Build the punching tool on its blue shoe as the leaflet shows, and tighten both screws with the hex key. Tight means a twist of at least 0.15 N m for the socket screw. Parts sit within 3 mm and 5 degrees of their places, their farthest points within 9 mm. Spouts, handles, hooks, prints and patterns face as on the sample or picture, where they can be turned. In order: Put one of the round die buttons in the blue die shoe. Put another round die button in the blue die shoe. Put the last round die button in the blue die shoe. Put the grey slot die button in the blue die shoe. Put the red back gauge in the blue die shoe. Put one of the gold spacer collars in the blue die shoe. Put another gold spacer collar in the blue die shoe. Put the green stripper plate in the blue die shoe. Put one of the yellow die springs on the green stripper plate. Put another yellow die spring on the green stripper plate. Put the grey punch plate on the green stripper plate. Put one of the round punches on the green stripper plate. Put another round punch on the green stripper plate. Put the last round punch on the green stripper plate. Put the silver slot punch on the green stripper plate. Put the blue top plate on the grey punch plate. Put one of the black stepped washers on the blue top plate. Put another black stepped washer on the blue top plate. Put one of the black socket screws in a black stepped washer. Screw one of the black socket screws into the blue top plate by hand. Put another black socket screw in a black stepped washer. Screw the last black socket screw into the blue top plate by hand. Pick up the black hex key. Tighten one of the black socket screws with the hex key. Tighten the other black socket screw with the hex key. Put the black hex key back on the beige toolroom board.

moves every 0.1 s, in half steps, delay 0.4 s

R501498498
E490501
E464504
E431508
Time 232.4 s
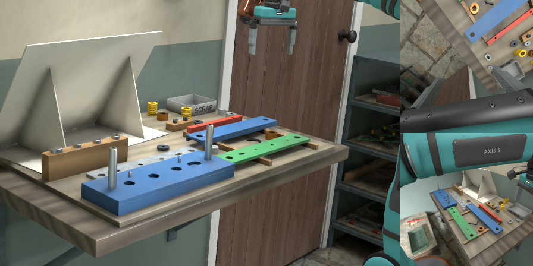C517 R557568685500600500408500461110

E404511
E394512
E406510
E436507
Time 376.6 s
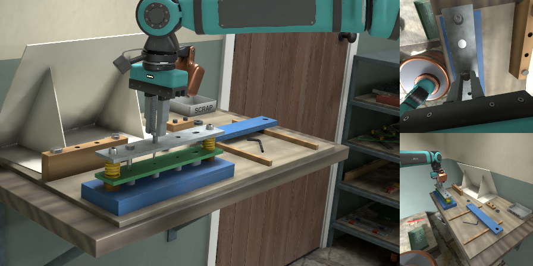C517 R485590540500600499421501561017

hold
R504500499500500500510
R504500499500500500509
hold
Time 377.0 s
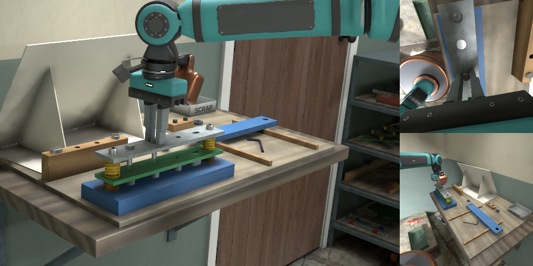C517 R485592540500600499421501561017

R502498499
R502490499
R502476499
R501456502
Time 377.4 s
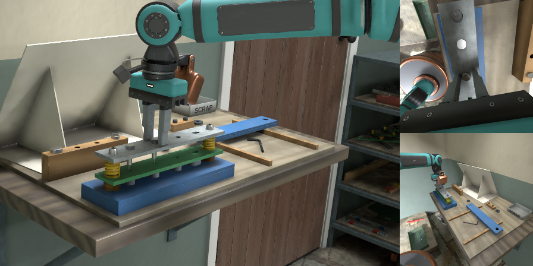C517 R485592540500600499420501561026

R498438507501500502500
R485446527
R467476556501504502500
R451512578500506500506
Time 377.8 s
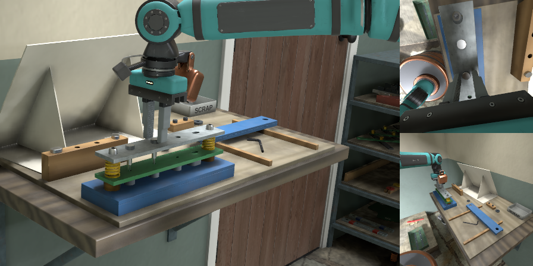C517 R485589540500600499421501561026

R443534590500508500500
R443542592500508500500
R443544595503508500500
R445544590503506500500
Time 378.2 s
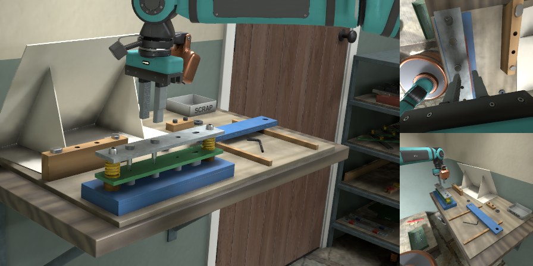C517 R479584549500600499422500562030

R448540584501506502500
R459532568500506500500
R470520548
R485510528
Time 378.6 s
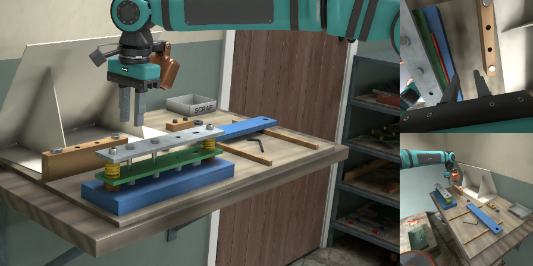C517 R468592566500600500425500566032

hold
R500498503
hold
hold
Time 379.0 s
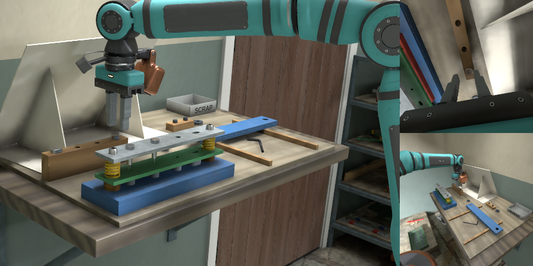C517 R462597577500600499426501568032

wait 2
R503510497
R502522496
R502528496
R502524496
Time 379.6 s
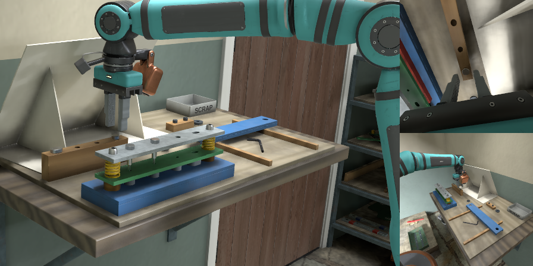C517 R461598577500600500426500568032

R503514497
hold
R503498500
R503496500500502500468
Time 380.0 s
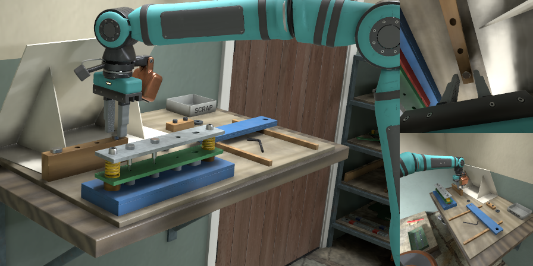C517 R461602577500600500426500568032

hold
hold
hold
hold
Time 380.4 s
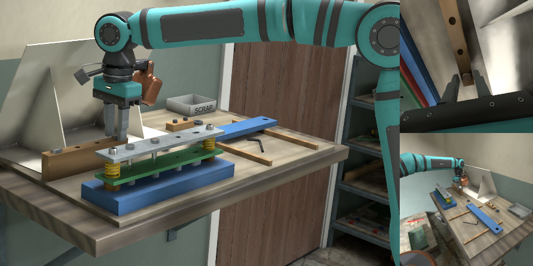C517 R461603577500600500427500568027

hold
R501480499
R501462499
R501440499
R504426499
R504418499
R507416496500498500500
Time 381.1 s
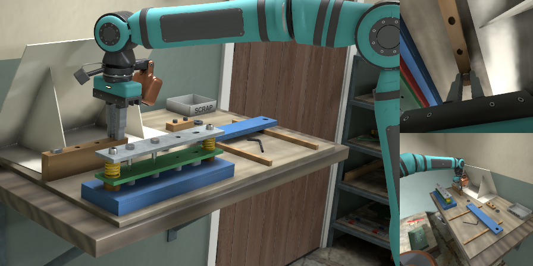C517 R461602577500600500427500568017

R525420482
R548426466500496500500
R576442446501494501500
R596460434501492501500
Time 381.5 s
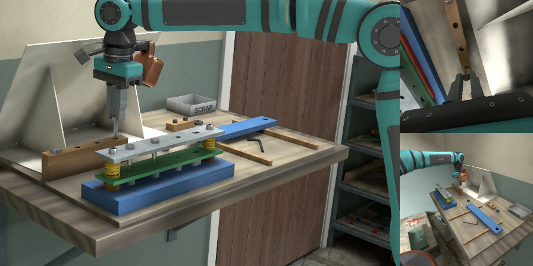C517 R461589577500600500427500568017

R606472427500492500500
R607478425499492498500
R601486427499492498500
R591498435500492500500
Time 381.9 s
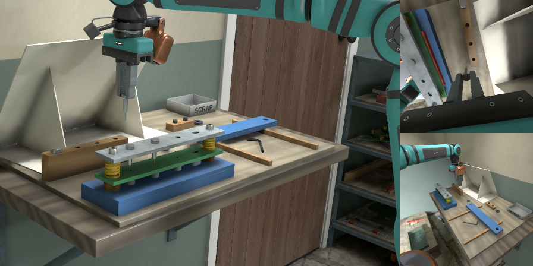C517 R471577570500600500425500566017

R565512456500494500500
R537520476
R514518492
hold
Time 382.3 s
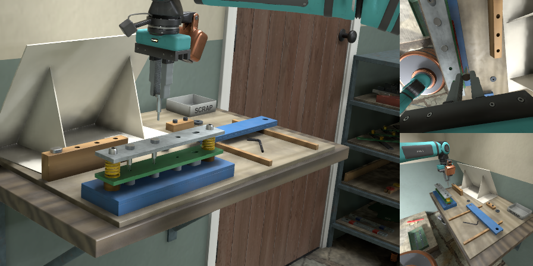C517 R490574556500600500422500562017

hold
hold
R503512498
R502528499498500501500
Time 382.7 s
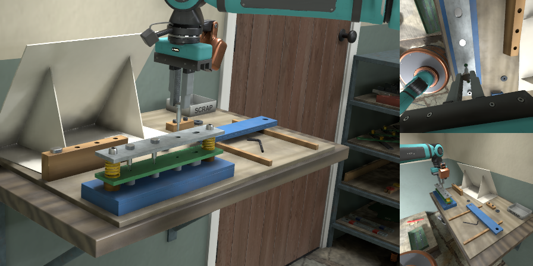C517 R496577552500600500420500561017

R503538500
R503538500
R504536499500500500500
R503538498
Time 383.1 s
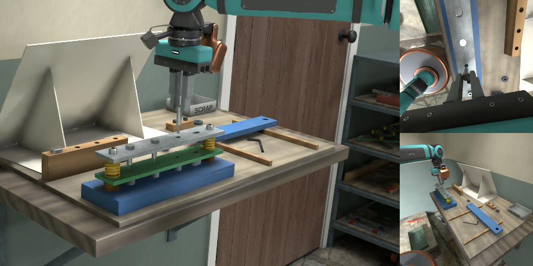C517 R496579552500600500420500561017

R502534499
R503528500
R503520500
R504514499
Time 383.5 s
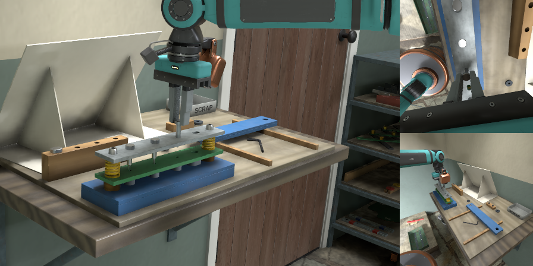C517 R496587552500600499420500560017

hold
R502500499
hold
hold
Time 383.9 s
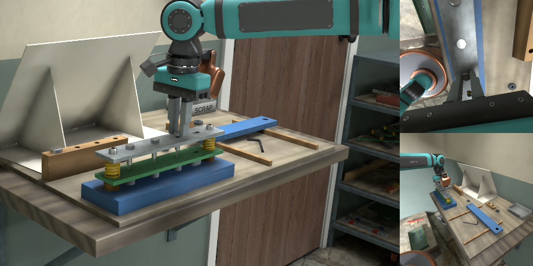C517 R496592552500600499420500560017

R502500499500500500510
R502500499500500500509
hold
hold
R504488499
